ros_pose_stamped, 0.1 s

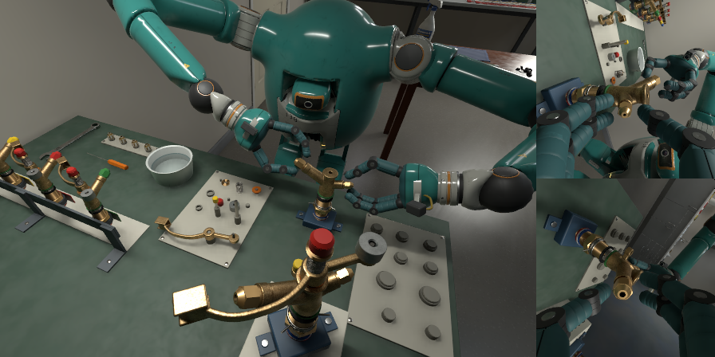R 442 64 170, 3 91 -42, -57 36 74, 31, tips 0 -25 145, 12 23 147, -12 23 147. L 447 188 149, -3 -94 -35, -24 -33 91, 25, tips 0 22 146, 12 -21 146, -12 -21 147. Base. Camera 881 174 537, -67 -27 -69, -39 92 2
right_pose: {position: {x: 0.4423, y: 0.0645, z: 0.1699}, orientation: {x: -0.246, y: 0.806, z: 0.510, w: 0.171}}
right_gripper: {position: 0.0310}
right_thumb: {thumb_x: 0.0000, thumb_y: -0.0250, thumb_z: 0.1454}
right_index: {index_x: 0.0115, index_y: 0.0235, index_z: 0.1469}
right_middle: {middle_x: -0.0115, middle_y: 0.0227, middle_z: 0.1466}
left_pose: {position: {x: 0.4472, y: 0.1878, z: 0.1490}, orientation: {x: 0.814, y: -0.106, z: 0.058, w: 0.568}}
left_gripper: {position: 0.0254}
left_thumb: {thumb_x: 0.0000, thumb_y: 0.0217, thumb_z: 0.1457}
left_index: {index_x: 0.0115, index_y: -0.0209, index_z: 0.1465}
left_middle: {middle_x: -0.0115, middle_y: -0.0207, middle_z: 0.1471}
base: {forward: 0.0000, left: 0.0000, turn_left: 0.000}

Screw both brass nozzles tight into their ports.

right_pose: {position: {x: 0.4423, y: 0.0645, z: 0.1710}, orientation: {x: -0.429, y: 0.724, z: 0.457, w: 0.287}}
right_gripper: {position: 0.0306}
right_thumb: {thumb_x: 0.0000, thumb_y: -0.0243, thumb_z: 0.1455}
right_index: {index_x: 0.0115, index_y: 0.0229, index_z: 0.1470}
right_middle: {middle_x: -0.0115, middle_y: 0.0231, middle_z: 0.1467}
left_pose: {position: {x: 0.4481, y: 0.1874, z: 0.1500}, orientation: {x: 0.816, y: 0.089, z: -0.078, w: 0.565}}
left_gripper: {position: 0.0259}
left_thumb: {thumb_x: 0.0000, thumb_y: 0.0218, thumb_z: 0.1461}
left_index: {index_x: 0.0115, index_y: -0.0204, index_z: 0.1465}
left_middle: {middle_x: -0.0115, middle_y: -0.0208, middle_z: 0.1471}
